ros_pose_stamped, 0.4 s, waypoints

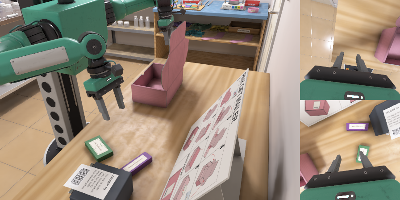R 497 -376 142, 23 -2 -97, -19 -98 -2, 60. L 435 286 143, 14 1 -99, 3 -100 0, 40. Base. Camera 858 -883 567, -36 76 -54, 91 41 -3
right_pose: {position: {x: 0.4974, y: -0.3761, z: 0.1424}, orientation: {x: 0.988, y: -0.095, z: 0.118, w: 0.001}}
right_gripper: {position: 0.0596}
left_pose: {position: {x: 0.4346, y: 0.2858, z: 0.1432}, orientation: {x: -0.997, y: -0.016, z: -0.071, w: 0.002}}
left_gripper: {position: 0.0404}
base: {forward: 0.0000, left: 0.0000, turn_left: 0.000}

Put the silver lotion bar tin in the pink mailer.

right_pose: {position: {x: 0.4987, y: -0.4771, z: 0.1370}, orientation: {x: 0.984, y: -0.141, z: 0.107, w: 0.009}}
right_gripper: {position: 0.0627}
left_pose: {position: {x: 0.4349, y: 0.2858, z: 0.1428}, orientation: {x: -0.997, y: -0.016, z: -0.071, w: 0.002}}
base: {forward: -0.0002, left: 0.0000, turn_left: 0.000}
